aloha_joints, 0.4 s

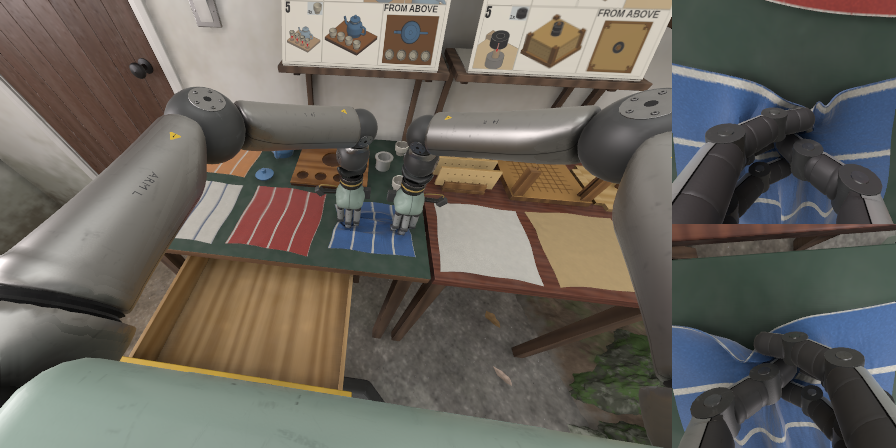R joints 102 14 -125 75 -62 21 -28, 607 -125 798, -4 0 -100, -100 -1 4, 0, tips 0 0 142, 23 -11 139, 0 17 146, -23 1 145. L joints 96 4 -115 65 -70 17 -27, 607 31 800, -3 -1 -100, 100 1 -3, 0, tips 0 4 143, 23 11 139, 0 -12 148, -23 2 144. Torso joints 655. Base. Camera 131 9 1376, 62 8 -78, 13 -99 0
[1.679, 0.064, -2.012, 1.128, -1.225, 0.305, -0.475, 0.00, 0.000, 0.004, 0.143, 0.023, 0.011, 0.139, 0.000, -0.012, 0.148, -0.023, 0.002, 0.144, 1.780, 0.245, -2.184, 1.314, -1.087, 0.361, -0.496, 0.00, 0.000, 0.000, 0.142, 0.023, -0.011, 0.139, 0.000, 0.017, 0.146, -0.023, 0.001, 0.145, 0.655, 0.000, 0.000, 0.000]

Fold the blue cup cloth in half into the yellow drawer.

[1.716, 0.080, -1.993, 1.169, -1.251, 0.302, -0.460, 0.00, 0.000, -0.025, 0.123, 0.023, 0.013, 0.138, 0.000, 0.013, 0.137, -0.023, 0.013, 0.137, 1.820, 0.264, -2.167, 1.357, -1.111, 0.351, -0.481, 0.00, 0.000, 0.025, 0.123, 0.023, -0.011, 0.139, 0.000, -0.003, 0.139, -0.023, -0.013, 0.138, 0.656, 0.000, 0.000, 0.000]
